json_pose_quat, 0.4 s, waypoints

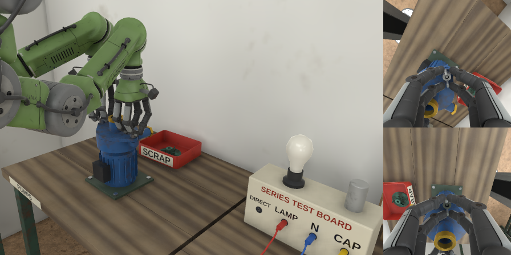R 441 -73 195, 0 0 -100, -100 -4 0, 0, tips 18 -9 145, 18 6 144, -18 9 145, -18 -7 145. L 448 71 196, 0 0 -100, 86 52 0, 8, tips 18 11 147, 18 -12 147, -18 -11 147, -18 12 147. Base. Camera -141 -732 576, 73 57 -39, 63 -78 4
{"right": {"position": [0.441, -0.073, 0.195], "rotation": [0.000, -0.722, 0.692, 0.000], "gripper": 0.000, "thumb": [0.018, -0.009, 0.145], "index": [0.018, 0.006, 0.144], "middle": [-0.018, 0.009, 0.145], "ring": [-0.018, -0.007, 0.145]}, "left": {"position": [0.448, 0.071, 0.196], "rotation": [0.001, -0.491, -0.871, 0.001], "gripper": 0.008, "thumb": [0.018, 0.011, 0.147], "index": [0.018, -0.012, 0.147], "middle": [-0.018, -0.011, 0.147], "ring": [-0.018, 0.012, 0.147]}, "base": [0.000, 0.000, 0.000]}

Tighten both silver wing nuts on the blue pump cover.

{"right": {"rotation": [0.000, -0.338, 0.941, 0.000], "thumb": [0.018, -0.007, 0.145], "index": [0.018, 0.005, 0.144], "middle": [-0.018, 0.004, 0.144], "ring": [-0.018, -0.004, 0.144]}, "left": {"position": [0.447, 0.071, 0.196], "rotation": [0.002, -0.828, -0.560, 0.002], "gripper": 0.005, "thumb": [0.018, 0.011, 0.146], "index": [0.018, -0.010, 0.147], "middle": [-0.018, -0.012, 0.147], "ring": [-0.018, 0.011, 0.147]}}
